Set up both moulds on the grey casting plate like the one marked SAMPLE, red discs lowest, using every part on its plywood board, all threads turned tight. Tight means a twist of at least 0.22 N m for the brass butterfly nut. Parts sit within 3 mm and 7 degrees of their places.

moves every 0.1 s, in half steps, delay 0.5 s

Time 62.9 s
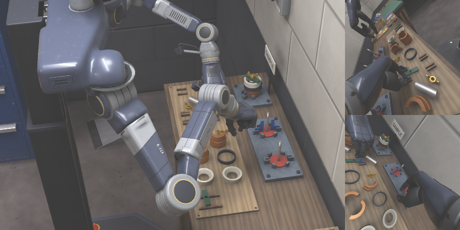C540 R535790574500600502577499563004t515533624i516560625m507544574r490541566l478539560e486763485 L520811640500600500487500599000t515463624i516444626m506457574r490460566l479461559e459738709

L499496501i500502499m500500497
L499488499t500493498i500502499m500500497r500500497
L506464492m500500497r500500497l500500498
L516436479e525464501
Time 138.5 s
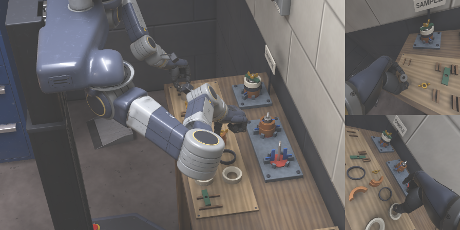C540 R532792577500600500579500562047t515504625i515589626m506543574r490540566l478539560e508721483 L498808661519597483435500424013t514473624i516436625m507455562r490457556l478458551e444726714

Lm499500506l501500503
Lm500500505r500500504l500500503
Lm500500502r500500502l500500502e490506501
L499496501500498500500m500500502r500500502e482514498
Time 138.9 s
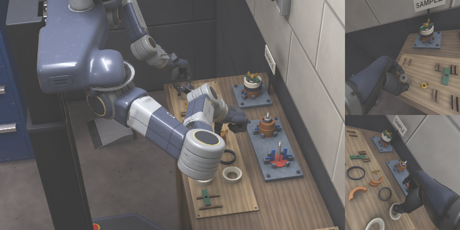C540 R532792577500600500579500562047t515504625i515589626m506543574r490540566l478539560e508721483 L498808661519597483435500424020t515478624i516430625m507456566r490459559l478460553e444726714

L499494499503490503500e490534495
L500494497507482507500r500500502l500500501
L500496497507480510500
L500496497507478510500
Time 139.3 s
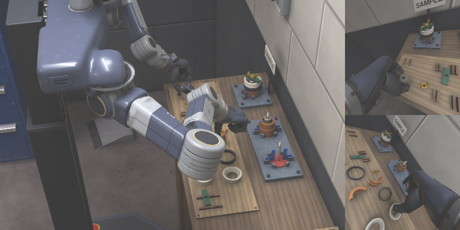C540 R532792577500600500579500562047t515504625i515589626m506543574r490540566l478539560e508721483 L498808661519597483435500424022t515479624i515428625m506457573r490459564l478460557e444726714

L500494497507478510500l501501501
L499494496507478510500
L499496499504478510500
L499496499504480510500e533522485
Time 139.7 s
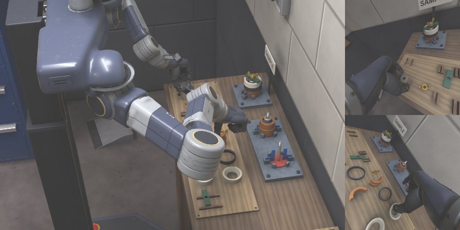C540 R532792577500600500579500562047t515504625i515589626m506543574r490540566l478539560e508721483 L498807661516598489443500418022t515479624i515428625m506457574r490460566l478460559e445734712

L499496499503488506500
hold
hold
hold
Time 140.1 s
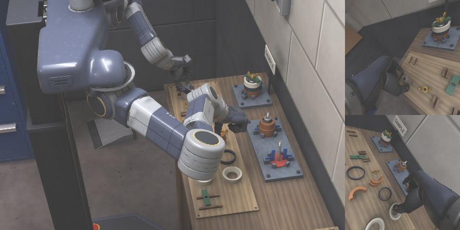C540 R532792577500600500579500562047t515504625i515589626m506543574r490540566l478539560e508721483 L498806661510599495458500409022t515479624i515428625m506457574r490460566l479461560e451744709

hold
R497526506506518503500
R495554510513536507500
R494572514517550509500e487612518
R495574515518556508500e477616525
R494560514517550506500e472600526
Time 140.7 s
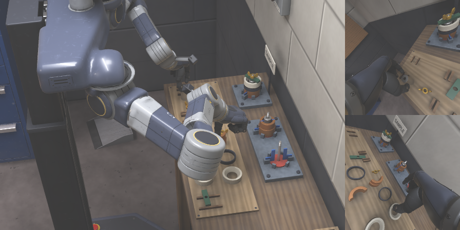C540 R532792577500600500579500562047t515504625i515589626m506543574r490540566l478539560e508721483 L498806661508600496463500407022t515479624i515428625m506457574r490460567l479461560e454745707

R494540511514538503500
R496520504506520500500
R497504500501506499500
hold
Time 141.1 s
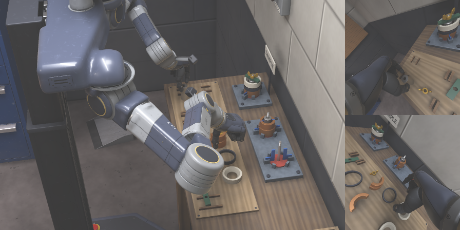C540 R531804580496599510593500537047t515504625i515589626m506543574r490540566l478539560e505744487 L498806661508600497463500407022t515479624i515428625m506457574r490460567l479461560e454745707

hold
hold
hold
hold
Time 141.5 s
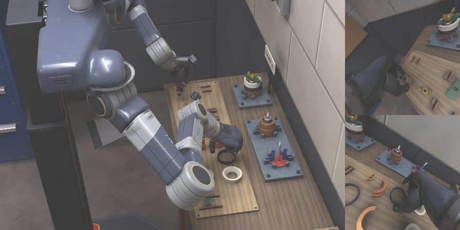C540 R531811582497598519599500514047t515504625i515589626m506543574r490540566l478539560e501754490 L498806661508600496463500407022t515479624i515428625m506457574r490460567l479461560e454745707

R497500500
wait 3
R499508499500504500500
R501518499500506500500
R501522499500504500500
R499520499500502500500
R499518499
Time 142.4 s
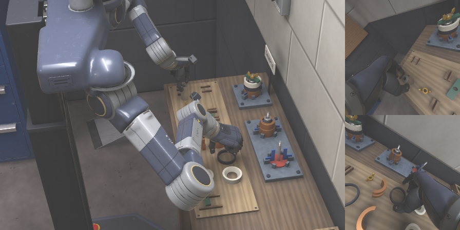C540 R531811582497598519599500514047t515504625i515589626m506543574r490540566l478539560e501754490 L498806661508600497463500407022t515479624i515428625m506457574r490460567l479461560e454745707

R499516499t500502500i500498500
Rt500510500i500490500
hold
Rt500499500i500501500
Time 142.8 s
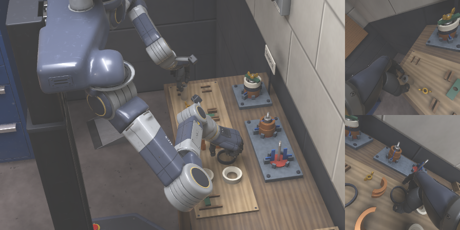C540 R531816582498598519599500511047t515504625i515589626m506543574r490540566l478539560e500756491 L498806661508600496463500407022t515479624i515428625m506457574r490460567l479461560e454745707

Rt500503500i500497500m500500499r500501499l501500499
Rt501509499i501491499m500500497r500500497l501500497
Rt501514499i501486499
R497496500m500500497r500500497l501500497
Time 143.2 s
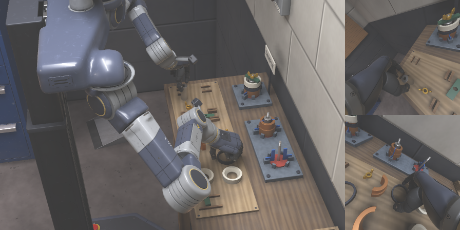C540 R531818582498598519599500511038t515510625i515583626m506543574r490540566l478539560e499757491 L498806661508600497463500407022t515479624i515428625m506457574r490460567l479461560e454745707

R499486501t500516498i501485498m500500497r500500497l501500497e510490502
R507458507m500500497r500500497e521480505
R518430513m500500497r500500497l500500498e531472509
R528408521t501515498m500500497r500500497l500500498e541466517
R537398531500498500500e550458530
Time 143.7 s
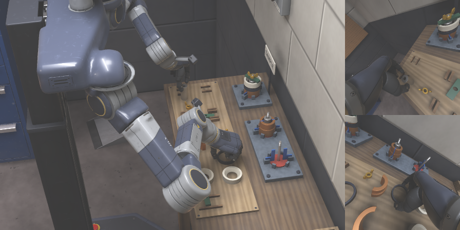C540 R531818582498598519599500511036t515511625i515581626m506544571r490540563l479539557e499757491 L498806661508600497463500407022t515479624i515428625m506457574r490460567l479461560e454745707

R553408544m500500497r500501498l500501498e555458544
R568428554500498500500e555460555
R580456564500498500500e551470565
R589484570500498500500m500501498r499501499l500501499e543480572
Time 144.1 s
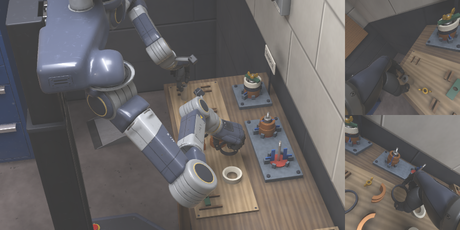C540 R535804585498598519599500511035t515512624i515581625m506544567r490540559l479539554e505752493 L498806661508600497463500407022t515479624i515428625m506457574r490460567l479461560e454745707

R587514569501498499500e532494572
R578538559501498499500e521506566
R550558535r500501499l500501499e506518544
R521562513e495526521
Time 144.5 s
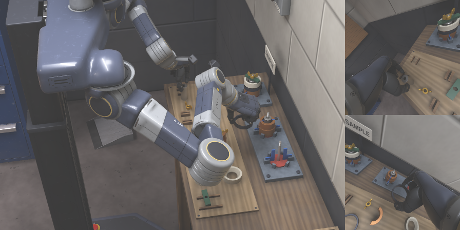C540 R549789596497598519599501512036t515512624i515581625m506544564r490541558l479540552e517743504 L498806661508600497463500407022t515479624i515428625m506457574r490460567l479461560e454745707

R503540500
R499514496500500497500
hold
hold
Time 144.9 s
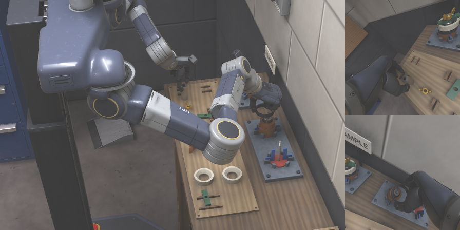C540 R565796609496598519599502514036t515512624i515581625m506545563r490541557l478541551e522744518 L498806661508600496463500407022t515479624i515428625m506457574r490460567l479461560e454745707

hold
R499500499
R499502499501500499500 L497500497
R499504499 L497502494501500499500
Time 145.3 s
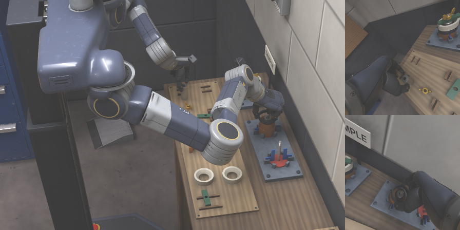C540 R566801610497598519599500514036t515512624i515581625m506545563r490542556l478542551e521746519 L498806661508600496463500407022t515479624i515428625m506457574r490460567l479461560e454745707

R499506496501500499500 L497506494
R497508497 L497512497
R499510499 L499512499t500492500i500508500
R499514499 Lt500499500i500502500
R499516499 Lt500494499i501506499m500500499r500500498l500500499
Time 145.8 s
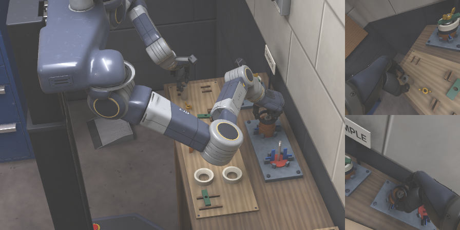C540 R566802610498598519599500514036t515512624i515581625m506545563r490542556l478542551e521747519 L498806661508600497463500407022t515479624i515428625m506457574r490460567l479461560e454745707

R499518499 Lt500497500i500505500m500500501r500500499l500499500
R497516500 Lt500497500i500503500
R497512500 Lt500498501i500503501m500500501r500500501
R499508499t502515498r500501500 Lt500497500i500498500
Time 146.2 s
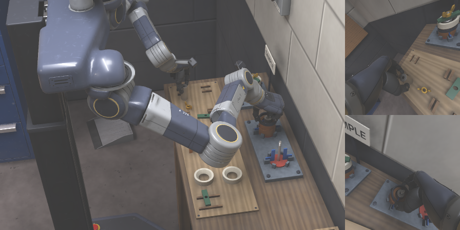C540 R566804609498598520599499514036t515512624i515581625m506545563r490542556l478542551e520748519 L498808660508600497463500407016t515475624i515432625m506457574r490460567l479461560e455746707

Lt500496500l500501500
Lt500498500i500505499
Lt500493498i501511498m500500498r500500498l500500498
Lt501489496i502515496m500500497r500500497l501500497
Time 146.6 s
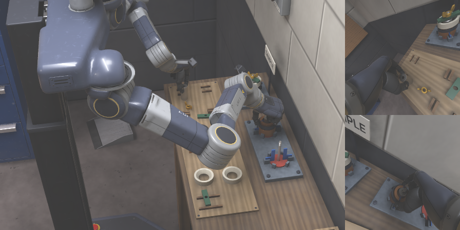C540 R566808609498598520599499514036t515512624i515581625m506545563r490542556l478542551e519750519 L498808660508600497463500407012t515473624i515434626m506457574r490460566l479460560e454746707

Lt501488496m500500497
Lt501487496m500500497r500500497l501499497
Lm500500497r500500497l501500497
Lm500500497l500500498
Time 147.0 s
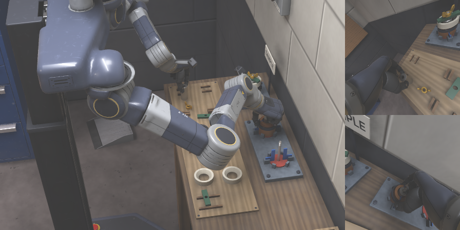C540 R566808609498598520599499514036t515512624i515581625m506545563r490543556l478542551e519750519 L498808660508600497463500407010t515471624i515435626m506457574r490460566l479461559e455746707

L497498497t501487497i501512497m500500497r500500497l500500498
hold
Lm500500497r500499497l500499498
hold
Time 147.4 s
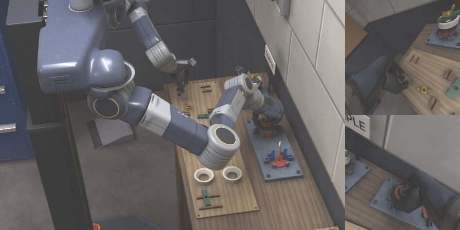C540 R566808609498598520599499514036t515512624i515581625m506545563r490543556l478542551e519750519 L498808660508600497463500407009t515471624i516437625m506457570r490460562l479460555e455746707

Lm500500497r500499498l500499498
Rt502512499i501489499 Lt501485496i502515496m500499498
Rt500504500i500496500 Lt502483495i503517495m500499498r499499499l500499499
Rt500499500i500501500 Li503517494r499499499
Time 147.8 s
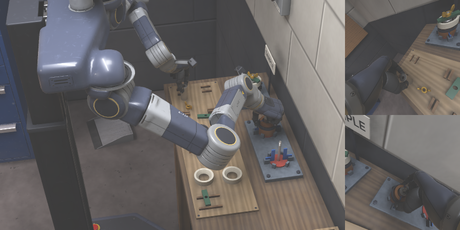C540 R566808609498598520599499514036t515512624i515581625m506545563r490543556l478542551e519750519 L498808660508600497463500407009t515470624i515436626m507457567r490460559l479460553e455746707

Rt500498500i500502500 Lm500499499
Rt500497500i500503500 Lr500499499
Rt500496500i500504500
Rt500495500i500505500m500499505r500499502l500499504
Rt500497500m500498507r500498506l500499503
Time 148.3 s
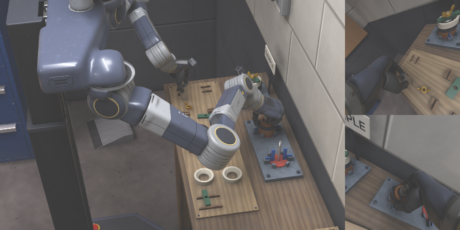C540 R566808609498598520599499514037t515511624i515582625m506545563r490543556l478542551e519750519 L498808660508600497463500407009t515470624i515436626m507456564r490458557l478459551e455746707

Rm500498508r500499504l501498506
Rm500500506l500500503
Rm500501504r500500502l500500503
Rm500501503l500500502
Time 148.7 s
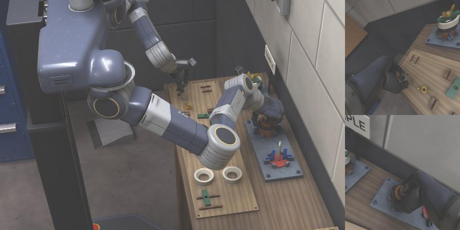C540 R566808609498598520599499514044t515506624i515586625m506544564r490542557l478541551e519750519 L498808660508600497463500407010t515470624i515437625m507455563r490457556l478458551e455746707

Rr500500502
Rr500500502 L497494497
R497492497r500500502l501500501 L499486496
R496466493r500500502e507480493 L513464482e529502492
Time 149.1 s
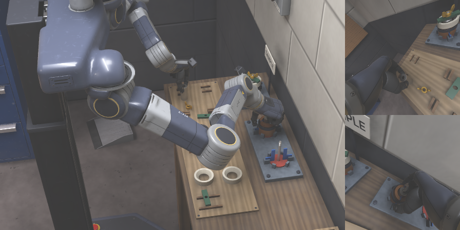C540 R566808609498598520599499514046t515505624i515588625m506543572r490541561l478540556e519750519 L498808660508600497463500407010t515470624i515437625m507455563r490457556l478458551e455746707

R493440481t500505500i500496500r500499502l501499501e509468480 L529442464501502499500e556512477
R479448443497500500500t500506500i500495500e494476448 L544428445t503481494i503518494e597494466
R464470401494502500500i500495500e474490414 L553422434500502500500t503480493i503519493e643432456
R457484381492502500500e459494401 L559420425e653390446
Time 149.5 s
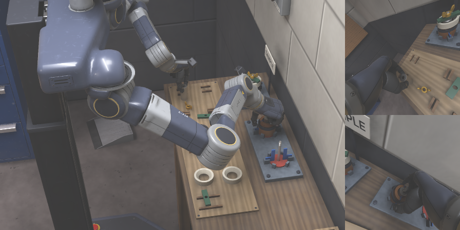C540 R566808609498598520599499514046t515505624i515588625m506543574r490541564l478540558e519750519 L498807660508600497463500407010t515470624i515437625m507455563r490457556l478458551e455746707

R457488379492502500500t500509500i501491500m500500498r500500499l500501499e449490400 L560420421500502500500e628386434
R455490380492500500500t500503500i500496500m501500500r499500500l500501500e440486402 L563430418e600388422
R455490383492500500500t500511499i501489499m500500498r500500498l500500499e430482406 L566446415499502501500e583386413
R455490383492502500500t500497500i500504500m500500501r500500501l500500501e423476410 L570464411e566392404
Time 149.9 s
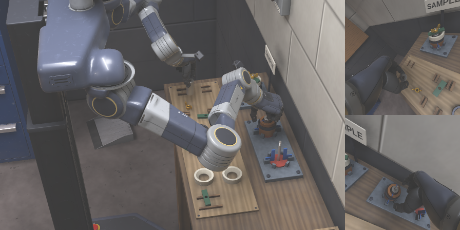C540 R562798598499598517599499513039t515510624i515584625m506543574r490540566l479539559e518746508 L507793650508600497462501408009t516470624i516437625m507455563r490457556l478458551e476741700

R455490383492502500500e413470414 L573480409500502500500e551402394
R455490383492502500500l500500501e403464421 L576490409499504499500e538438395
R456488384492500500500e396456431 L577494407e534482405
R456490384490500501500e388450440 L576500409e528512407
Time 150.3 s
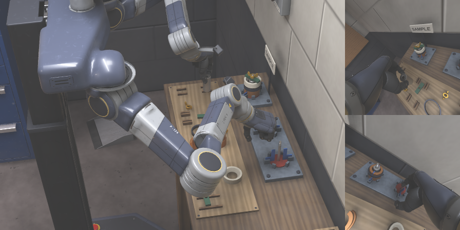C540 R553796572500599512599499512029t515516624i515577625m507543573r490540565l479539559e504743486 L521779632508600497461501408009t516470624i515437625m507455563r490457556l478458551e500717683

R458490389493502501500t500499500e387448453 L576506412500502500500e524522406
R463492406493502501500e402450469 L576512414500504500500e515528406
R471492428e425458482 L574514413e510530400
R483496461497500500500e461474493 L574520416e500532395
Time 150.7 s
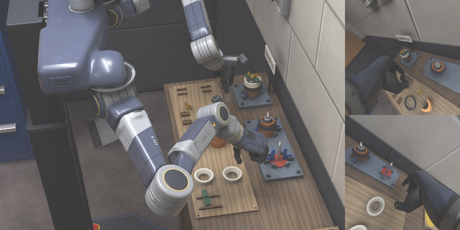C540 R544794546501600506599499511035t515513624i515581625m506543574r490540566l479539560e483735469 L539776612508600497459501409009t516470624i515437625m507455563r490457556l478458551e509703661

Re490490498 L571522421500502497500
R499498501 L563520432500504497500
L547516447
L525510474
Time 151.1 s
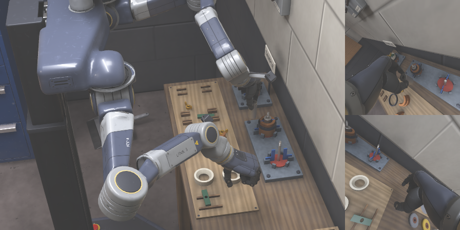C540 R537792525500600501599500510036t515512624i515582625m506543574r490540566l479539560e461725461 L556778591507600497458500409009t516470624i515437625m507455563r490457556l478458551e513708639

Lt501481494
hold
L498500507
hold
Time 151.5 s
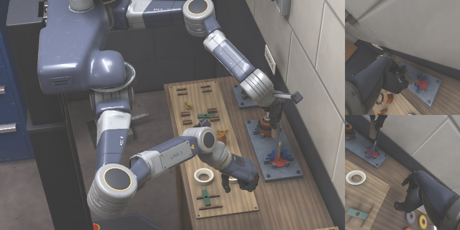C540 R536792523500600501599500510036t515512624i515582625m506543574r490540566l479539560e459724461 L570782575507600496456500410009t516470624i515437625m507455563r490457556l478458551e510716616

hold
hold
hold
R497498503 L496498504
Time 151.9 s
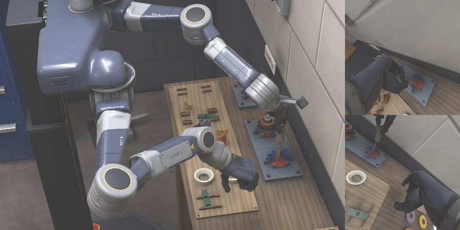C540 R536792523500600501599500510036t515512624i515582625m506543574r490540566l479539560e459724461 L571783574508600496456500410009t515470624i515437625m507455563r490457556l478458551e510717614

L496498507
L496498507
R497498503
L497496503
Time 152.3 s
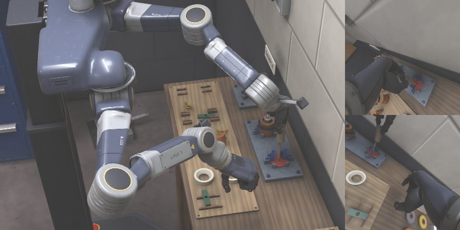C540 R536792523500600501599500510036t515512624i515582625m506543574r490540566l479539560e459724461 L571783574508600497456500410009t515470624i515437625m507455563r490457556l478458551e509717614

R497498503
hold
L500500503500500503500
L503502506501500504500
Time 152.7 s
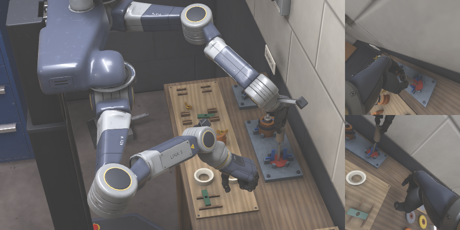C540 R536792523500600501599500510036t515512624i515582625m506543574r490540566l479539560e459724461 L571783575508600497456500410009t515470624i515437625m507455563r490457556l478458551e510717615

L501506504
L499510501
L496512501
L496514501
L497520503
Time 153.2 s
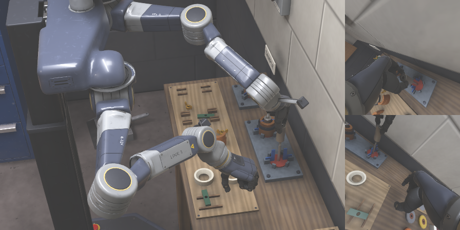C540 R536792523500600501599500510036t515512624i515582625m506543574r490540566l479539560e460724461 L571783575506600497456500410009t515470624i515437625m507455563r490457556l478458551e509717614

L497526503
L497526503
L497522503
L497522503
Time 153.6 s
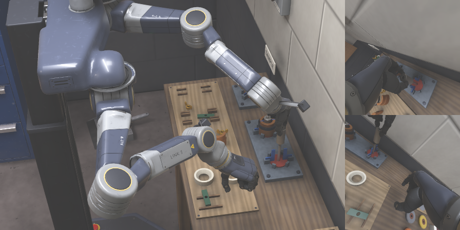C540 R536792523500600501599500510036t515512624i515582625m506543574r490540566l479539560e460724461 L571787575506600497456500410009t515470624i515437625m507455563r490457556l478458551e509719613

L496524501
L496528501
L497534503
L497534503
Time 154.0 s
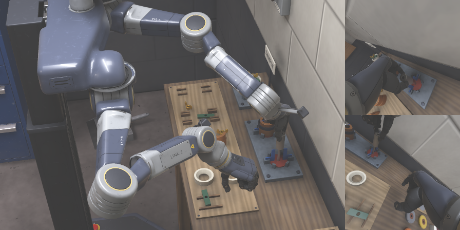C540 R536792523500600501599500510036t515512624i515582625m506543574r490540566l479539560e460724461 L571792575506600497456500410009t515470624i515437625m507455563r490457556l478458551e509723612

L497528503
L497518503t503480493
L497512503
hold
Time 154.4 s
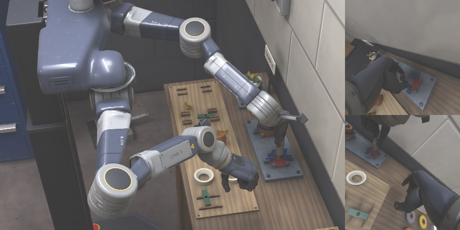C540 R536792523500600501599500510036t515512624i515582625m506543574r490540566l479539560e460724461 L571799575506600497456500410009t515470624i515437625m507455563r490457556l478458551e507727610

hold
hold
hold
hold
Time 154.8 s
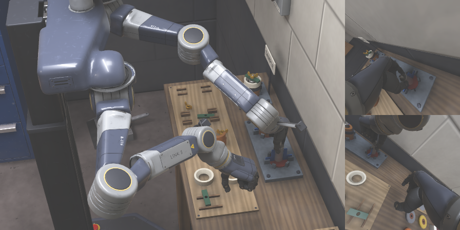C540 R536792523500600501599500510036t515512624i515582625m506543574r490540566l479539560e460724461 L571805575506600497456500410009t515470624i515437625m507455563r490457556l478458551e506731609

hold
L499494501
hold
L497496503
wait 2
L497500503t503481494
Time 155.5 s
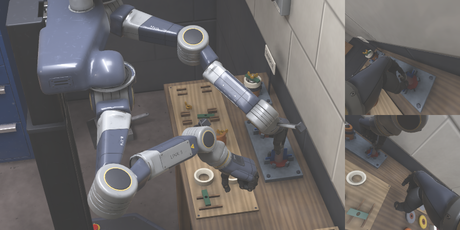C540 R536792523500600501599500510036t515512624i515582625m506543574r490540566l479539560e460724461 L571805575506600497456500410009t515470624i515437625m507455563r490457556l478458551e506731608

L497502503t502486496i502514496
Lt501496499i501504499
Lt500501500i500499500
Lt500502500i500498500
Lt500503500i500497500
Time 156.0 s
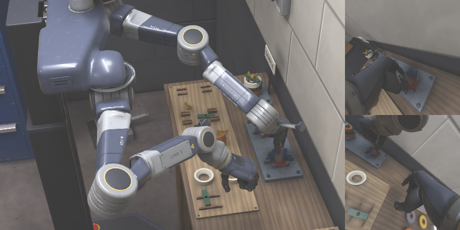C540 R536792523500600501599500510036t515512624i515582625m506543574r490540566l479539560e460724461 L571805575506600497456500410009t515470624i515437625m507455563r490457556l478458551e506731608

Lt500504500i500495500m500500501r500500501
Lt500505500i500495500m500501505r500502503l500502504
Lt500503500m500501506r500502506l500501503
Lm500500506r500501504l501502506
Lm500500506l501501504
Lm500501505r500500502l501501504
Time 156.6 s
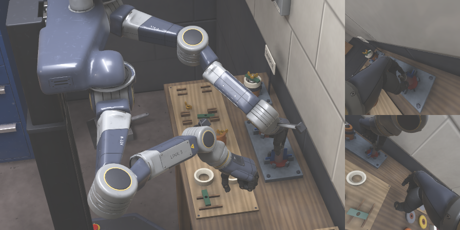C540 R536792523500600501599500510036t515512624i515582625m506543574r490540566l479539560e460724461 L571805575506600497456500410015t515474624i515434625m507455563r490457556l478458551e506731608

Lm499500502l500500502
Lm499500502r500500502l500500502
Lm500500501r500500502
L497490503r500500502
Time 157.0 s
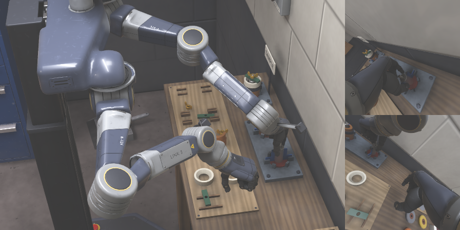C540 R536792523500600501599500510036t515512624i515582625m506543574r490540566l479539560e460724461 L571805575506600497456500410020t515477624i515429625m507456569r490459561l479461556e506731608

L497460503r500500502
R497500508 L494430506t500505500i499495500
R493502534 L487416521500506500500t500511500i499489500e528438556
R488506561 L476418539501510501500t500510500i500490500
